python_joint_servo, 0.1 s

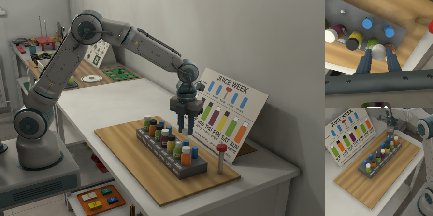R joints 28 28 4 94 -2 58 -50, 537 -233 1003, 1 -1 -100, 44 -90 1, 28. Torso joints 508. Base. Camera -107 -1207 1576, 45 80 -38, 87 -49 1
arm.servo_j([0.497, 0.487, 0.061, 1.633, -0.040, 1.014, -0.872])
arm.gripper.move(0.028)
torso.move(0.508)
base.move(0.000, 0.000, 0.000)

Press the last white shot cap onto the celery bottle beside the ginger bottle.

arm.servo_j([0.500, 0.449, 0.062, 1.729, -0.038, 0.963, -0.873])
arm.gripper.move(0.000)
